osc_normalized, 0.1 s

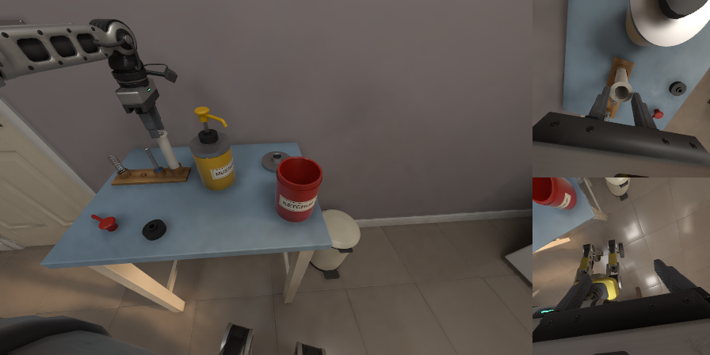R 231 -219 375, 0 0 -100, 6 -100 0, 110. L 511 424 186, 0 0 -100, -93 -36 0, 38. Base. Camera 120 17 444, 70 15 -70, 21 -98 0

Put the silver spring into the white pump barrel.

[0.000, 0.000, 0.000, 0.000, 0.000, 0.000, -1.00, -0.015, 0.054, 0.044, 0.000, 0.000, 0.000, 0.31, 0.000, 0.000, 0.000]
